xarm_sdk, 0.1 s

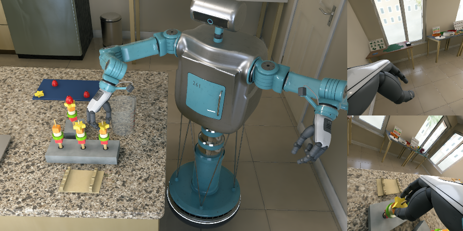R 620 -168 167, 3 10 -99, 97 -22 0, 25, tips 16 21 125, 21 64 125, 3 58 126. L 456 509 291, 34 -37 -87, -73 -68 0, 14, tips 15 -27 124, 15 -67 125, 7 -44 74. Base. Camera 1266 604 991, -65 -44 -62, -59 81 4
right.set_servo_cartesian([619.6, -168.4, 167.2, 179.8, -6.2, 77.2])
right.set_gripper_position(223)
right.move_thumb(15.7, 20.7, 124.6)
right.move_index(21.2, 64.3, 125.3)
right.move_middle(3.5, 57.6, 126.4)
left.set_servo_cartesian([456.1, 508.8, 290.8, 179.9, -29.9, -47.2])
left.set_gripper_position(122)
left.move_thumb(15.2, -26.6, 124.2)
left.move_index(15.4, -67.0, 125.2)
left.move_middle(6.5, -43.8, 74.5)
base.move(0.0, 0.0, 0.0)

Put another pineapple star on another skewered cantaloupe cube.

right.set_servo_cartesian([619.6, -168.3, 167.9, 179.8, -6.3, 77.2])
right.set_gripper_position(240)
right.move_thumb(15.7, 20.1, 124.5)
right.move_index(21.1, 65.0, 125.1)
right.move_middle(3.6, 58.3, 126.1)
left.set_servo_cartesian([456.2, 509.0, 291.1, 179.9, -29.9, -47.1])
left.set_gripper_position(127)
left.move_thumb(15.0, -26.6, 124.2)
left.move_index(15.8, -66.1, 125.2)
left.move_middle(6.5, -43.9, 74.0)
base.move(0.1, 0.0, 0.0)
